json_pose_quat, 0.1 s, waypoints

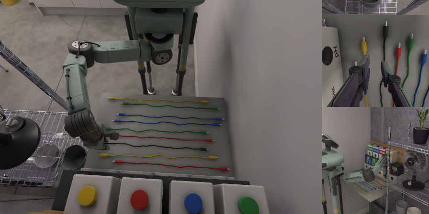R 697 -207 97, -1 -4 -100, -100 -1 1, 22. Base. Camera 865 54 802, -45 -4 -89, -6 100 -2
{"arm": {"position": [0.697, -0.207, 0.097], "rotation": [0.018, 0.709, -0.705, 0.012], "gripper": 0.022}, "base": [0.000, 0.000, 0.000]}

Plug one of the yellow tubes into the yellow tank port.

{"arm": {"position": [0.723, -0.231, 0.072], "rotation": [0.019, 0.712, -0.702, 0.019]}, "base": [-0.001, 0.000, 0.000]}
